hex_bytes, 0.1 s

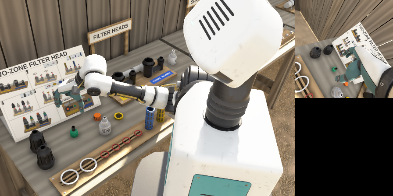R -241 764 830, 0 100 0, -95 0 31, 79, tips 15 0 124, 24 94 125, 6 94 125, -10 40 66, -22 39 59. Base. Camera 987, 4 65 76, 100 -6 0

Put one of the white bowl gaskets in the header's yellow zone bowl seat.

8028048018008008002BD80080080080080080080080080080080080080080080082C87C818
